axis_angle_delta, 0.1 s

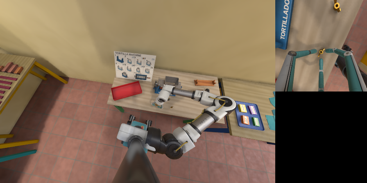R 359 -122 28, 0 0 -100, -100 9 0, 37, tips 0 -25 199, 22 13 200, -21 12 199. Base. Camera 83 9 1018, 34 11 -93, 28 -96 0

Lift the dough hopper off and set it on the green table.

position: 0.2 -0.1 5.2; rotation: 0.01 0.01 1.00 8.0; gripper: 5.9; thumb: 0.0 -1.4 0.0; index: 1.2 0.7 0.0; middle: -1.2 0.7 0.0
base: 0.0 0.0 0.0
